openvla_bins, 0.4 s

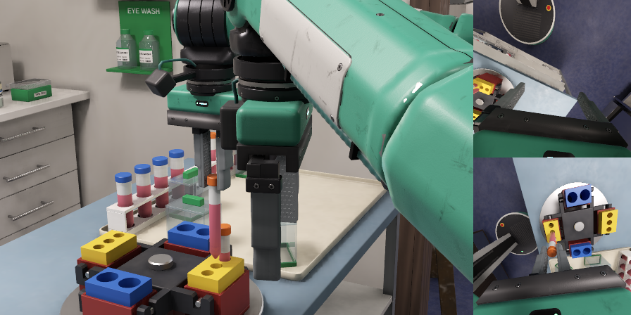R -30 28 872, 2 96 28, -88 -12 47, 18. L 35 65 560, 2 96 28, -20 28 -94, 110. Base. Camera 1354, -2 -96 -28

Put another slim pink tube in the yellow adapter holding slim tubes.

129 141 131 128 128 128 0 128 128 128 128 128 128 255 128 128 128
